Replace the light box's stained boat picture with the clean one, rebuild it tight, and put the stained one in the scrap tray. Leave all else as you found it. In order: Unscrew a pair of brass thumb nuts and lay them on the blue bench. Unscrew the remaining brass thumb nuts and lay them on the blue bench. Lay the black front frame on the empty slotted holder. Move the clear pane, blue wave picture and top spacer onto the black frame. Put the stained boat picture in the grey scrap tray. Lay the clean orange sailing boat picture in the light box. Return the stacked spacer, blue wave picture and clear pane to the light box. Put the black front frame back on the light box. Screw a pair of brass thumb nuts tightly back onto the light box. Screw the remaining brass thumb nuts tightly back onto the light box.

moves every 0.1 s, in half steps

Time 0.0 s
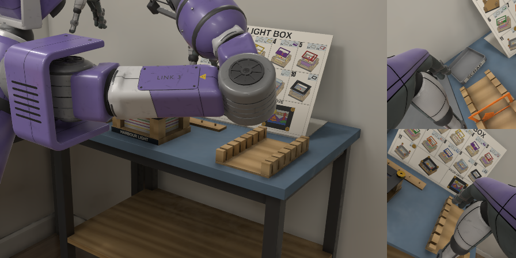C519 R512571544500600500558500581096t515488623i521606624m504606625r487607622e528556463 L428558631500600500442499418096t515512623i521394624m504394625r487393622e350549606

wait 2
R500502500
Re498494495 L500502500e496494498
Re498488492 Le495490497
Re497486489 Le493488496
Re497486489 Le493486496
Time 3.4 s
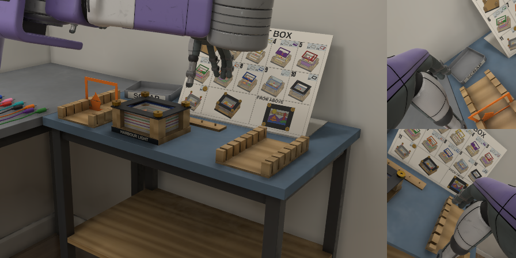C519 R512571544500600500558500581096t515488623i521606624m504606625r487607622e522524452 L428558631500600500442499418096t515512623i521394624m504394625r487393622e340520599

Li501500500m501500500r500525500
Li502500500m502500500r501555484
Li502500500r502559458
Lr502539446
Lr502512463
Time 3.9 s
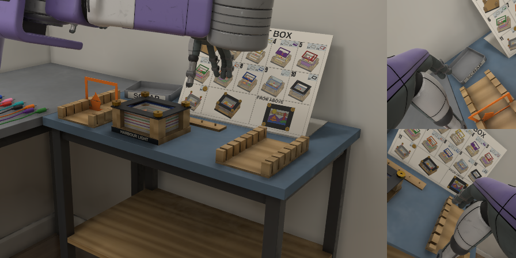C519 R512571544500600500558500581096t515488623i521606624m504606625r487607622e522524452 L428558631500600500442499418096t515512623i523394624m506394625r489458584e340520599

Li501500500r501502483
R500500500 Lr500500495
Lr500501497
Rr500498500
Ri501500500m501500500r500475500
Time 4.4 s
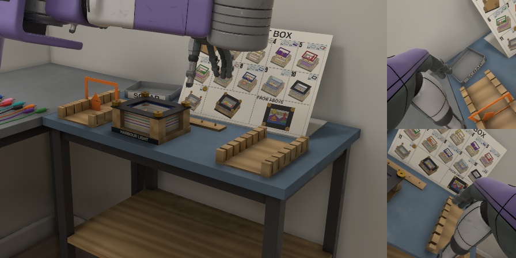C519 R512571544500600500558500581096t515488623i521606624m504606625r487605622e522524452 L428558631500600500442499418096t515512623i524395624m506394625r490460566e340520599

Ri502500500m502500500r501445484
Rr502440459
Ri502500500r503461446
Rr502488463
Rr501498483
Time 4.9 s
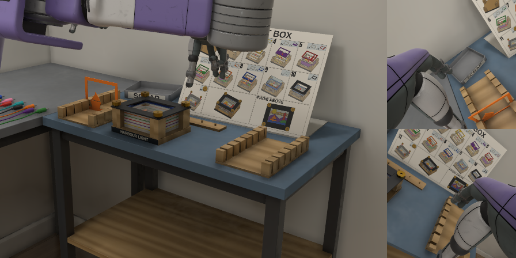C519 R512571544500600500558500581096t515488623i524605624m506606625r490541570e522524452 L428558631500600500442499418096t515512623i524395624m506394625r490460566e340520599

Rr500500495
hold
R495500502501500503500
R486504506504502509500
R474508511506504519500
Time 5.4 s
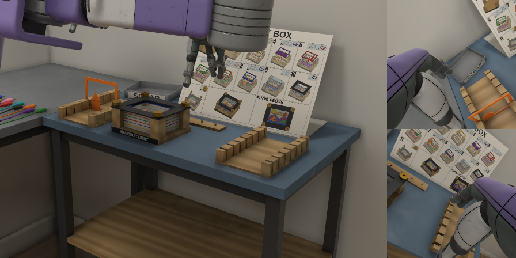C519 R509571545496600502559501581096t515488623i524605624m506606625r490541566e522525452 L428558631500600500442499418096t515512623i524395624m506394625r490460566e340520599

R459510517507506529500e501498507
R445508523510510537500e502500510
R431508527513512548500e501504512
R421508529512516558500e501510512
R411498532511522569500e501510514
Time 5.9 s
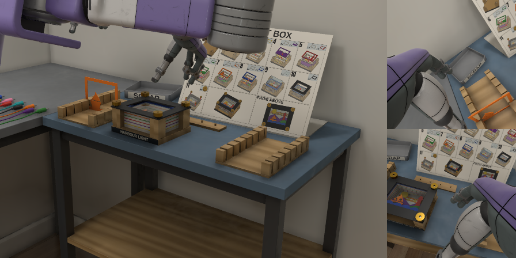C519 R491573552456588514564520575096t515488623i524605624m506606625r490541566e523526454 L428558631500600500442500418096t515512623i524395624m506394625r490460566e340519598

R403486534508526579500e502510517
R404478535503530588500e501514519
R405466538500536598500e501514519
R413456540493542607500e500516521
R426446542485546614500e499518522
